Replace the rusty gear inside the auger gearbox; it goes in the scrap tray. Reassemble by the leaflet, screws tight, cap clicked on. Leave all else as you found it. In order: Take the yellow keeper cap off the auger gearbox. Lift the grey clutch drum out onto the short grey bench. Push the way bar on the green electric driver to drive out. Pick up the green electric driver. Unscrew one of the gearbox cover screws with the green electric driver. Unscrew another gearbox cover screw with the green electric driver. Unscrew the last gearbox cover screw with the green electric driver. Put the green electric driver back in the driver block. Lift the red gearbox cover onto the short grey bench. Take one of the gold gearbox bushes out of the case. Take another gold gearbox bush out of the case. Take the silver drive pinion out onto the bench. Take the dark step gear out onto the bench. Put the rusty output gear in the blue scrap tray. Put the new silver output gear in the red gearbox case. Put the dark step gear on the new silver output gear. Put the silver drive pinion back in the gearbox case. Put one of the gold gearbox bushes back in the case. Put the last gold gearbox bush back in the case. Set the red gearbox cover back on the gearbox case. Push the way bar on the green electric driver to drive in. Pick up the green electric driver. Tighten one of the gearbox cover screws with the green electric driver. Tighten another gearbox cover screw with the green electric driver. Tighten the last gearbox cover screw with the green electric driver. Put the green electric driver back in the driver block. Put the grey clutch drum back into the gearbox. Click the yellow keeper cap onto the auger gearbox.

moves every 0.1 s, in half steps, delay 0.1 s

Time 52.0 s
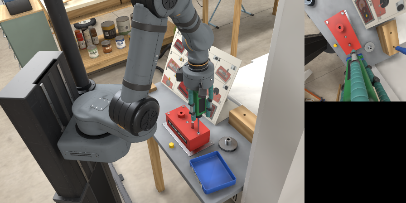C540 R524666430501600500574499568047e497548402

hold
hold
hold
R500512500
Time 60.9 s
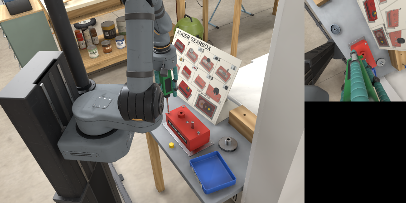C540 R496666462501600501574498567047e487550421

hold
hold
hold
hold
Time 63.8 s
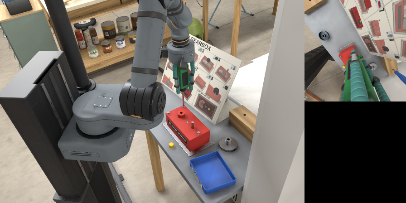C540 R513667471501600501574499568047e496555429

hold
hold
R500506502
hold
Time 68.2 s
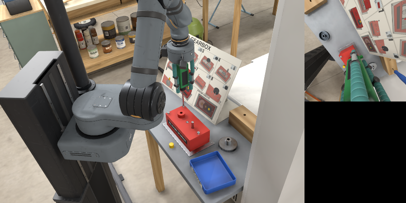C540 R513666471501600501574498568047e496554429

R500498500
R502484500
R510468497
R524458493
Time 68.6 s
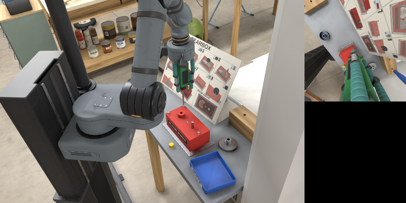C540 R513665471501600501574498568047e496554428

R551464483
R581476474
R596488469
R602494468
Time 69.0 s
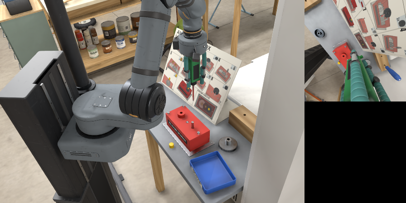C540 R527657467501600501574499568047e499552423

R600498468
R600498466
R600498466
R600500468
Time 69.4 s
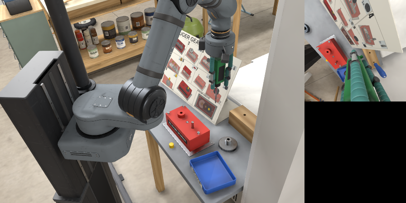C540 R549657460500600501574499568047e511556422

R600504468
R595508471
R571516478
R543520486500502496500
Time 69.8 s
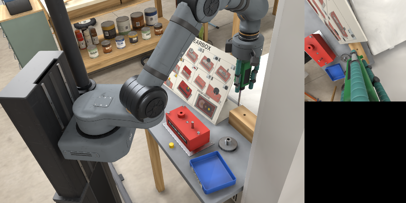C540 R570658453500600501574499568047e523563421

R522514493
R510504497
R502500500500500500500
hold
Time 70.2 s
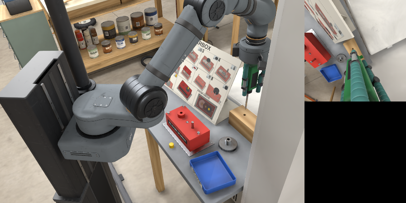C540 R574661452502600501574498567047e527567421

hold
hold
hold
R498510500
R500522500
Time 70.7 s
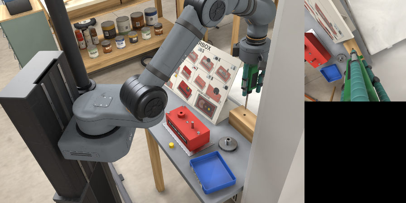C540 R574662452502600501574498567047e527567422

R500528500
R500528500
R500526500
R500524500
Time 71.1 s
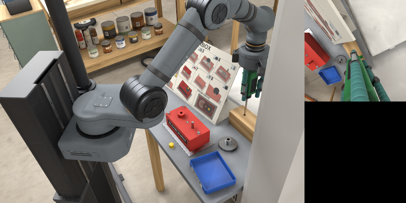C540 R575668452501600501574499567047e529569422

R498514500
hold
hold
hold
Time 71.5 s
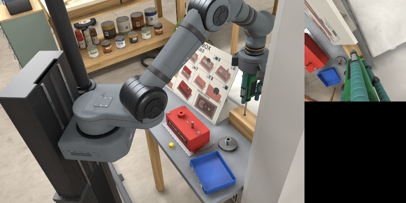C540 R574671452501600501574498567047e530571423

hold
R500518500
R500538500
R500548500
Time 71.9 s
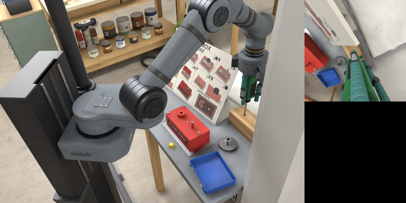C540 R574674452501600501574499567047e530571423

R500546500
R498536500
R498522500e504518498
hold
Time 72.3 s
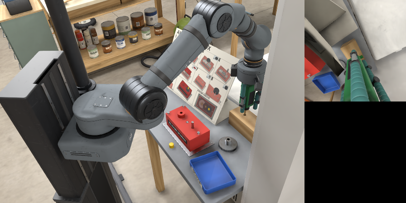C540 R575683452501600501574499567047e533576424

R500500500
hold
hold
R498498500500500500516
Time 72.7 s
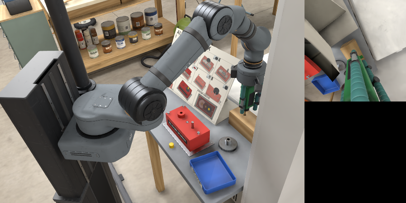C540 R575684452501600501574498567047e533578424

R498496502
R500494500
R500492500
R500476498
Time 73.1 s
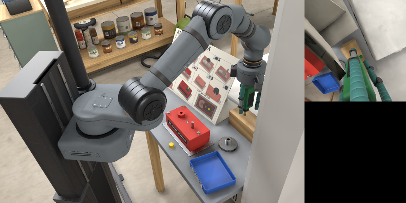C540 R574683452502600501574498567063e533577424

R500454500
R500434500
R500420500
R500416500
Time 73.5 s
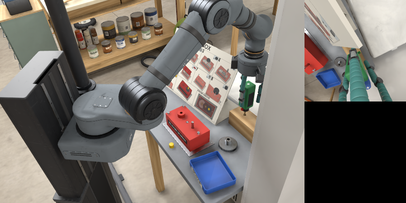C540 R574674452502600501574498567063e530572423

R500416500
R498418500
R492424500
R474450501498504500500
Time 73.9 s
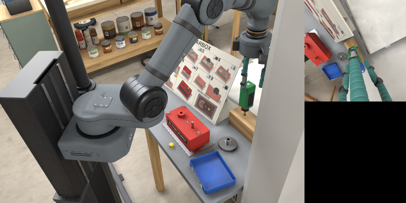C540 R574653452502600501574498567063e526565421

R452480505498510502500
R426502508498510502500
R408516509500510502500
R398526508500510502500
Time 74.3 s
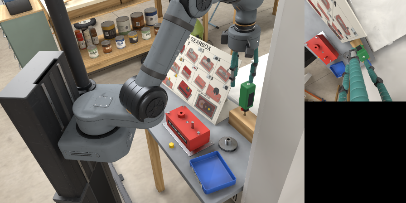C540 R562650453502600501578498563063e518558419

R398532506500510502500
R402536507500510502500
R404538509500510502500
R402540507498510502500
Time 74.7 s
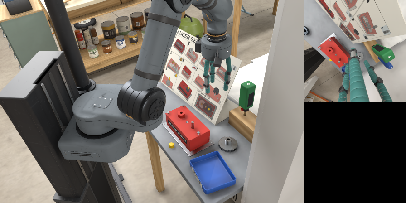C540 R540657455502600501583498556063e507553417

R402540507498510502500
R404542507500510502500
R408546507502510504500e473508516
R426554506500508504500e481516521
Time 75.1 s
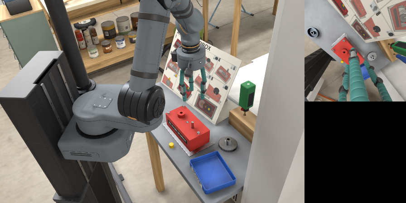C540 R519667456502600500587499550063e499551419

R446560503500506502500
R472558504500504502500
R492548500
R500530500
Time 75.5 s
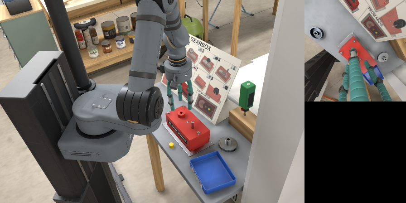C540 R509679457501600499589500546063e496556426

R500516500
hold
hold
R502500500
hold
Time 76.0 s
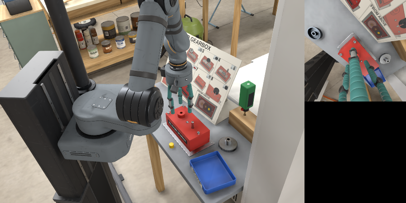C540 R509682457500600500589500546063e497559428

hold
hold
R500520500500500500483
R500540500
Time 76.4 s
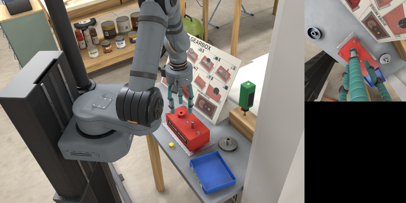C540 R509682457500600500589500546063e497559428

R500542500
R500530500
R500514500
hold
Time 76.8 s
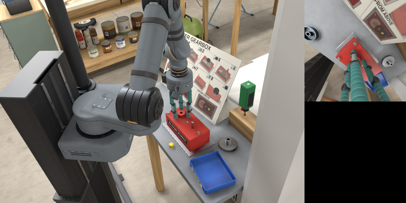C540 R509690457500600499589500546046e499564433

R500500500
hold
R500500500500500500460
R500500500500500500460
R500500500500500500460
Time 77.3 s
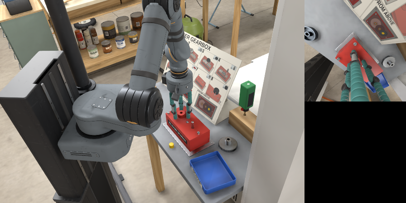C540 R509691457500600500589500546046e499564433

R500500500500500500460
R500500500500500500465
hold
hold
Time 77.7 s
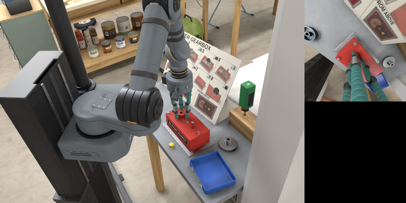C540 R509691457500600500589500546032e499564433

hold
R500490500
R500478500
R500458500
R500442500
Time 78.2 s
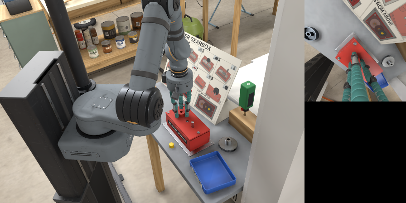C540 R509689457500600500589500546032e499563432

R500440500500500500500
R500450500
R500468500
R500484500
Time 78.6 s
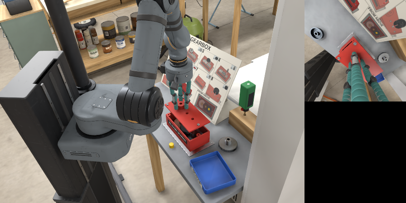C540 R509677457500600501589500546032e496555425

R500492500
hold
hold
R500500500
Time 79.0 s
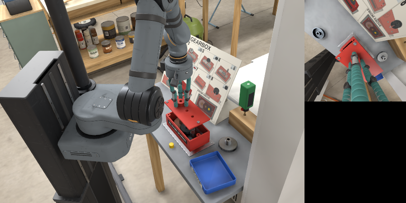C540 R509675457500600500589500546032e496554424

R500498502
R497490512
R490484529
R481490557
R473500584
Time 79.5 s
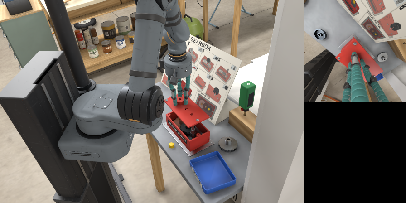C540 R509674459500600500589500546032e495554425

R467510598
R468514602500500498500
R467514600
R465516600
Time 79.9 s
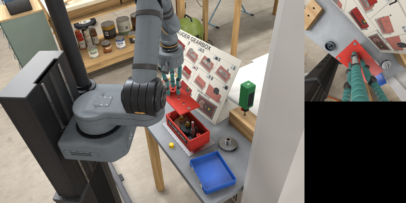C540 R502675480500600499589501546032e493559440

R467520600
R469524598
R473532584
R479544563
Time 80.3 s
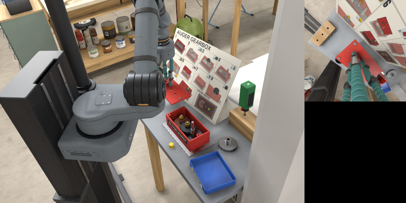C540 R494680501500600499589501546032e489567458

R490560535
R497572512
R500578500
R502574496
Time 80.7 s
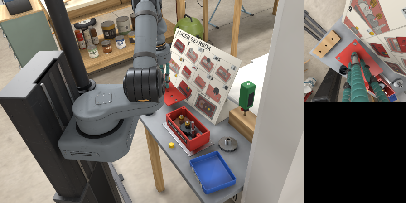C540 R491693510500600499589500546032e488578469

R502556496
R502536498
R500522500
R500516498
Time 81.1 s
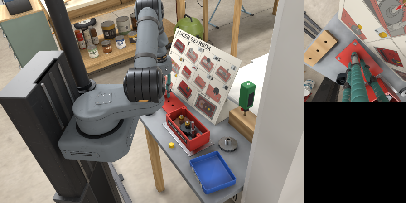C540 R491706510500600500589500546032e488586473

hold
hold
R500500498
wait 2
R502502498
hold
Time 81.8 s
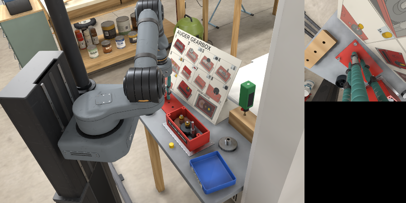C540 R491708510500600500589500546032e488588474

hold
R500502498500500500510
R500500498500500500509
R500498498
R500492500e499502490
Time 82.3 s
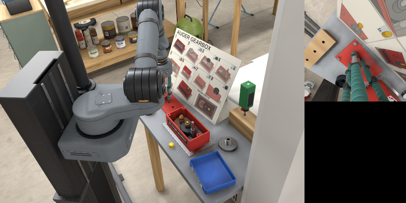C540 R492708510500600500589500546040e489588474

R500476500e499490484
R502458498e499468488
R505450486e503460478
R510450469
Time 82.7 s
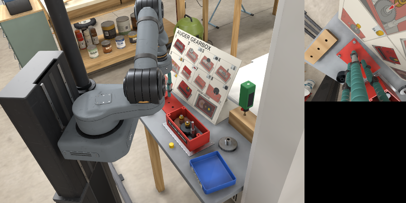C540 R492702509500600500589500546041e489585471

R519456441
R527468416
R531476408
R531482404
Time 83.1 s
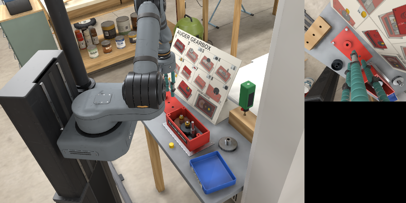C540 R497693495500600501589499546041e491575460

R531484404
R531482404
R531482404
R531484406
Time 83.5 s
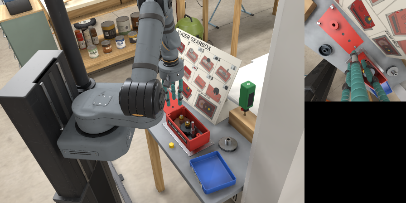C540 R503690477500600501589499546041e495567445

R526488418
R521496437
R512518461
R507538480
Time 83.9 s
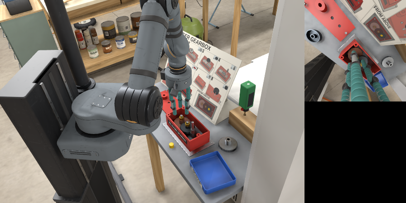C540 R509688458500600501589499546041e498562432

R504540494
R500530500
R498516500
hold
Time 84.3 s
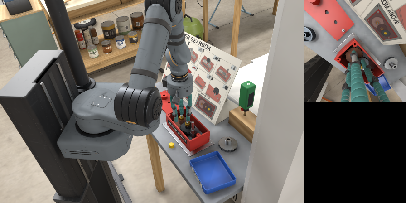C540 R509695457500600500589500546041e501567435

hold
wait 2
R500498502
hold
hold
